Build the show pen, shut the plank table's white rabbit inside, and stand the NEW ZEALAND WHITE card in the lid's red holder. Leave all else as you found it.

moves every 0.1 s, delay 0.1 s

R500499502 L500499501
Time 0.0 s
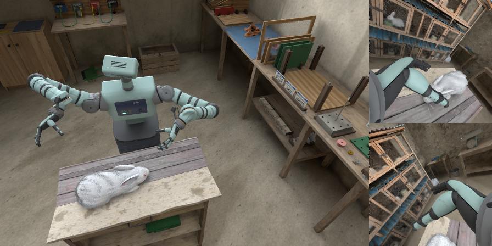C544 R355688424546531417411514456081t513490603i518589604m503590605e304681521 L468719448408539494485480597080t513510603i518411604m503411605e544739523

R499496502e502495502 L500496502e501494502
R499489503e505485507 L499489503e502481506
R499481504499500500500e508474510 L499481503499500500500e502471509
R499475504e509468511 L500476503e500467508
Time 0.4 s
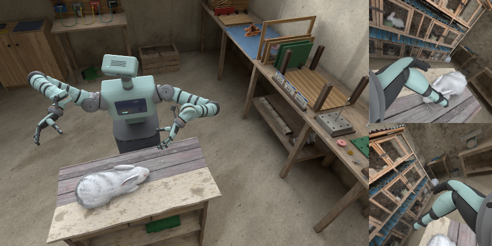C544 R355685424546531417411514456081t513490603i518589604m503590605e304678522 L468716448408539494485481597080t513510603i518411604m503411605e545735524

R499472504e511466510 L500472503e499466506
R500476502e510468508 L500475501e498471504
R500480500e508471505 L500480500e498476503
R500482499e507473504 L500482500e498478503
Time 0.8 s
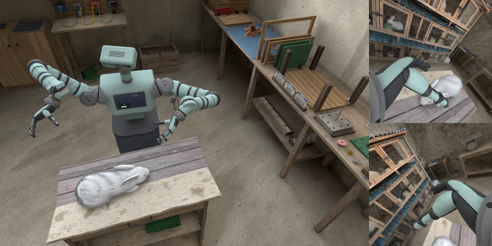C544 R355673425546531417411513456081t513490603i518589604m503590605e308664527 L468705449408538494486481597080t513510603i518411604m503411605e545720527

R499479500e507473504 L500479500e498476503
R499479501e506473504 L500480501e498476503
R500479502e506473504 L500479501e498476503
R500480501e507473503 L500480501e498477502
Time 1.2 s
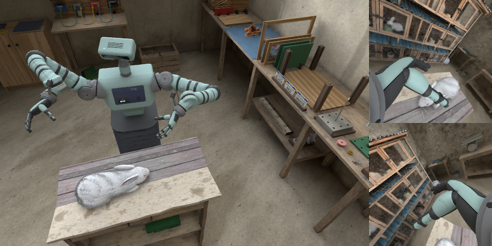C544 R355665424546531417411513456081t513490603i518589604m503590605e311652529 L468697449408538494486481597080t513510603i518411604m503411605e544710529

R500481500e507474502 L500481500e498477502
R500485499e506475501 L500485499e498479502
R499492499501500500500e505480501 L500491500e499485502
hold
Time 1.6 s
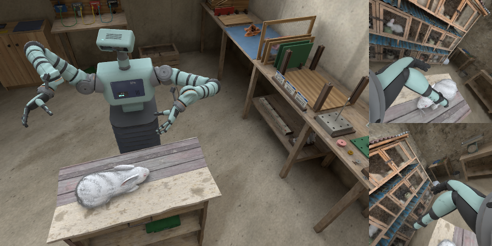C544 R355658424546531417411514456081t513490603i518589604m503590605e314641530 L468689448408538494486481597080t513510603i518411604m503411605e543699530

L499499501
hold
hold
R500497502
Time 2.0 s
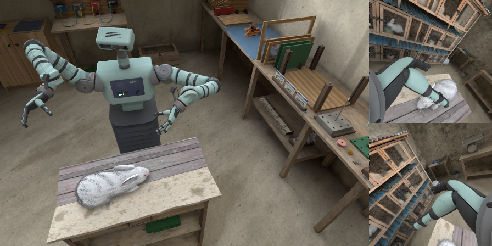C544 R355658424546532417411514456081t513490603i518589604m503590605e315639531 L468690448408538494485481597080t513510603i518411604m503411605e543698531

L501497505499502498500
L503496512495505494500
L505495516492507491500
L506496518491509489500
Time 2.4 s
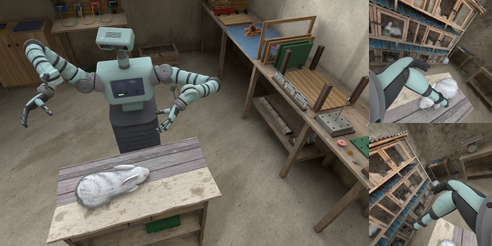C544 R355658424546531417411514456081t513490603i518589604m503590605e315638531 L469689451410544496489487599080t513510603i518411604m503411605e544698532

L507497518490510488500
L508498518489510488500
L508498517489510489500
L508498517489510488500
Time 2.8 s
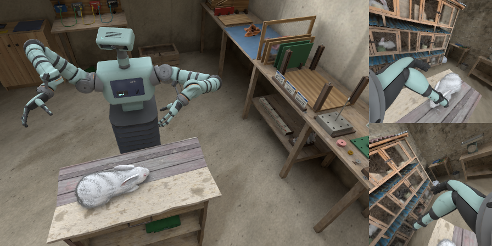C544 R355658424546531417411514456081t513490603i518589604m503590605e315638531 L473689459419559500503504600080t513510603i518411604m503411605e546698537

L508498517489510488500
L509498518490510488500
L509499517490510488500
L509499517489510488500
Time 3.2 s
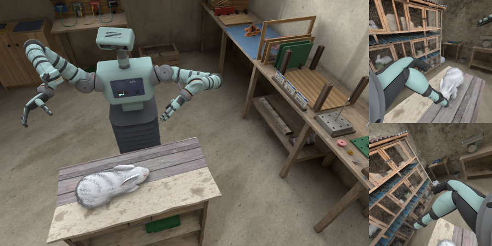C544 R355658424546531417411514456081t513490603i518589604m503590605e315638531 L478690466431572500519518596080t513510603i518411604m503411605e547698542

L510499516489510488500
L510499516489510488500
L509499516490510488500
L509499516490510488500
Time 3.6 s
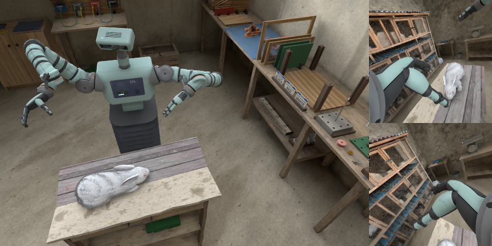C544 R355658424546531417411514456081t513490603i518589604m503590605e315638531 L483690472445583496538529588080t513510603i518411604m503411605e548699548

L510499516489510488500
L510500516489509488500
L510500515490509488500
L510499515490510488500
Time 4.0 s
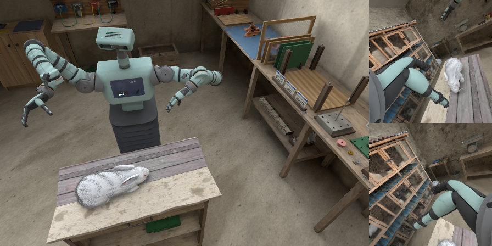C544 R355658424546531417411514456081t513490603i518589604m503590605e315638531 L488691478460591488555535576080t513510603i518411604m503411605e549700552

L509499514490509489500
L508500512492508490500
L506499509494506492500
hold
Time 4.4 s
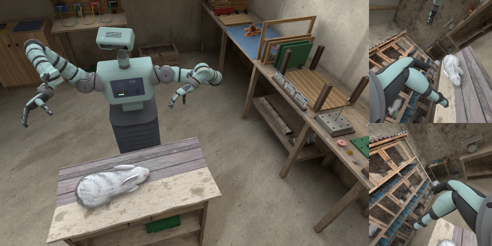C544 R355658424546531417411514456081t513490603i518589604m503590605e315638531 L493692483472594479570535562080t513510603i518411604m503411605e550703556

L499498502500501499500
hold
hold
hold
hold
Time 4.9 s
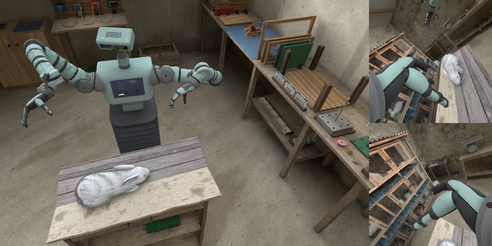C544 R355658424546531417411514456081t513490603i518589604m503590605e315638531 L493692484474594478572534561080t513510603i518411604m503411605e550703556

L499497503
hold
hold
hold
hold
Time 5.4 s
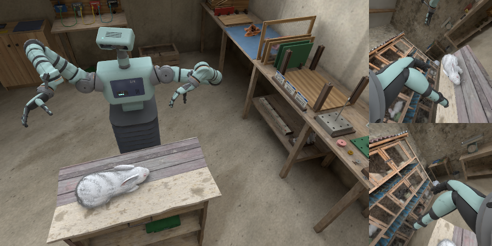C544 R355658424546531417411514456081t513490603i518589604m503590605e315638531 L493691484474594478572534561080t513510603i518411604m503411605e550703556

R500499502500500498500
R501501503501499494500e497502501
R503503504503497489500e495503502
R506505505504495483500e492505502
R510506507505494478500e489507502
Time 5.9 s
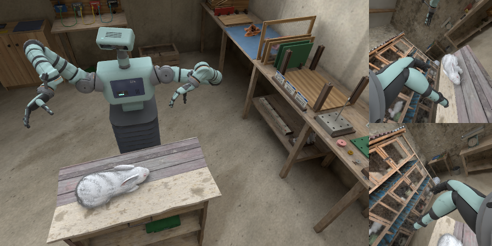C544 R357659424550529418414523455081t513490603i518589604m503590605e314639531 L493691484474594478572534561080t513510603i518411604m503411605e550703556

R513505509507494472500e487509502
R516503510508492465500e485512502
R519498512508491460500e483514502
R520492514509491455500e481516501
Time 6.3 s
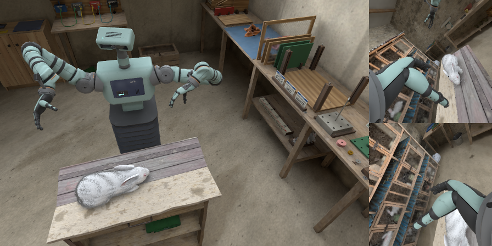C544 R363661428567510426437560451081t513490603i518589604m503590605e308643532 L493691484474594478572534561080t513510603i518411604m503411605e550703556

R519484516511491449500e480519500
R516477516512491444500e480522498
R510470514513492440500e480524496
R501465511515493437500e480526494
